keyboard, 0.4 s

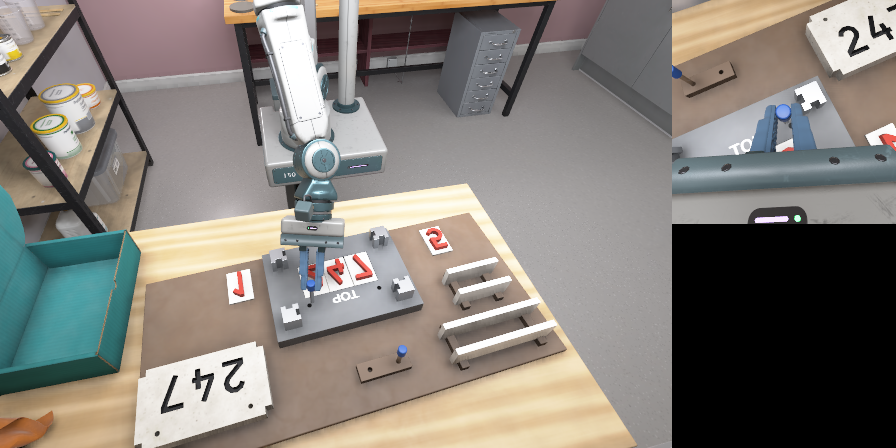R -43 574 354, -5 77 -64, -100 0 7, 14. Base. Camera 702, 0 76 66, 100 0 0

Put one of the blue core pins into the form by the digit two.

> a5 f12 w5 x14
